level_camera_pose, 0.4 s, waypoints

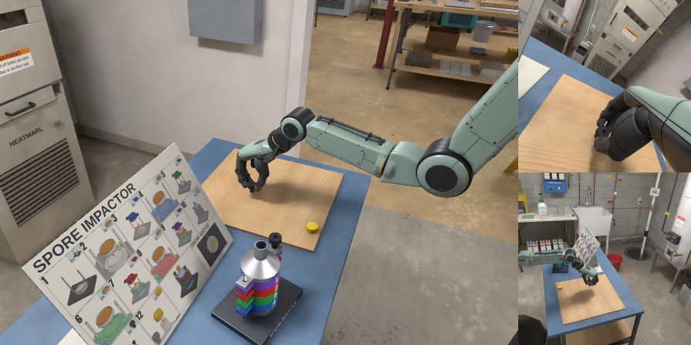R 0 655 892, 0 100 0, -78 -1 63, 18, tips 20 37 148, 31 75 150, 8 75 150, -13 49 73. Base. Camera 1520, 2 57 82, 100 -3 0
R500664473500600500422499563018t500500500i500500500m500500500r500500500 B500500500

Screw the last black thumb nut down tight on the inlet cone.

R499646441500600500418500557002t502523492i498488496m499488495r500503494
